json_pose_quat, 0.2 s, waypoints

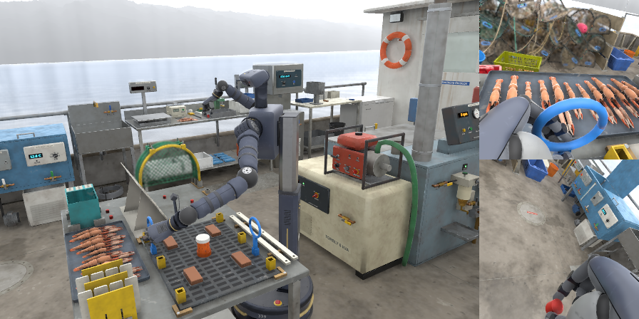R 500 -319 425, 0 0 -100, 100 9 0, 5, tips 15 33 124, 15 61 125, 7 45 64, -10 41 58, -22 41 52. L 352 741 97, 57 -45 -69, -63 -78 -2, 9, tips 15 -34 125, 24 -57 126, 6 -59 125, -10 -43 56, -22 -42 51. Base. Camera -417 1892 829, 29 -91 -29, -96 -29 -3
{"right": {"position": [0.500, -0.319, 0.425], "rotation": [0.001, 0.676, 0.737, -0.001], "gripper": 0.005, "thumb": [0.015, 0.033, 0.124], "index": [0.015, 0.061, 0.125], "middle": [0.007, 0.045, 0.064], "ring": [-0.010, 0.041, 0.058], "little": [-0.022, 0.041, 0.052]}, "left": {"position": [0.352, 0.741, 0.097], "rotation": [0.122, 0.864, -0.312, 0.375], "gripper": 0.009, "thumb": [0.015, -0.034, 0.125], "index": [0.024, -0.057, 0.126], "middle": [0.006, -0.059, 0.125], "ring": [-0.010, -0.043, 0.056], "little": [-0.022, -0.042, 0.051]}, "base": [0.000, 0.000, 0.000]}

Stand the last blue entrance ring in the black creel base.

{"right": {"gripper": 0.000, "thumb": [0.015, 0.041, 0.122], "index": [0.016, 0.054, 0.123], "ring": [-0.011, 0.041, 0.058], "little": [-0.021, 0.040, 0.053]}, "left": {"position": [0.352, 0.741, 0.095], "rotation": [0.123, 0.864, -0.312, 0.375], "gripper": 0.015, "thumb": [0.015, -0.030, 0.125], "index": [0.024, -0.061, 0.126], "middle": [0.006, -0.062, 0.125], "ring": [-0.011, -0.042, 0.056], "little": [-0.021, -0.041, 0.052]}}
